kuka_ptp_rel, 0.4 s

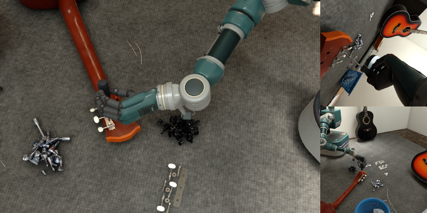R joints 24 57 -43 88 156 53 -169, 601 -492 173, 31 -92 -23, 94 34 -10, 18, tips 18 28 124, 22 63 126, 5 61 125, -12 59 121, -28 57 108. Torso joints 8. Camera 823 -87 1004, -34 -33 -88, -80 60 8

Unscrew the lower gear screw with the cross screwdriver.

PTP_REL {A1 0.23, A2 -0.42, A3 -0.10, A4 -0.33, A5 -0.14, A6 0.00, A7 -0.12}
GRIP(3.0)
SET_thumb({thumb_x -1.0, thumb_y -0.1, thumb_z 0.1})
